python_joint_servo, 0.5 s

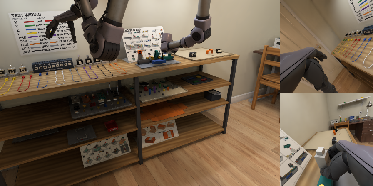R joints 3 15 71 -45 -62 150, 484 -536 935, 66 -30 -69, -41 -91 1, 24, tips 15 27 124, 22 66 125, 5 66 125, -12 43 56, -28 40 51. L joints 10 16 130 155 106 -143, 472 334 1141, 12 23 -97, -62 -74 -25, 96, tips 15 12 123, 26 -105 124, 5 -106 125, -16 -106 122, -40 -102 103. Torso joints 701. Base. Camera -479 715 1236, 67 -62 -39, -69 -72 -5
right.servo_j([0.057, 0.261, 1.240, -0.781, -1.078, 2.616])
right.gripper.move(0.024)
right.move_thumb(0.015, 0.027, 0.124)
right.move_index(0.022, 0.066, 0.125)
right.move_middle(0.005, 0.066, 0.125)
right.move_ring(-0.012, 0.043, 0.056)
right.move_little(-0.028, 0.040, 0.051)
left.servo_j([0.179, 0.287, 2.273, 2.706, 1.852, -2.504])
left.gripper.move(0.096)
left.move_thumb(0.015, 0.012, 0.123)
left.move_index(0.026, -0.105, 0.124)
left.move_middle(0.005, -0.106, 0.125)
left.move_ring(-0.016, -0.106, 0.122)
left.move_little(-0.040, -0.102, 0.103)
torso.move(0.701)
base.move(0.000, 0.000, 0.000)

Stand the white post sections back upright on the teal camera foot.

right.servo_j([0.062, 0.258, 1.218, -0.790, -1.066, 2.628])
right.gripper.move(0.009)
right.move_thumb(0.018, 0.055, 0.113)
right.move_index(0.021, 0.051, 0.120)
right.move_middle(0.005, 0.050, 0.119)
right.move_little(-0.027, 0.039, 0.052)
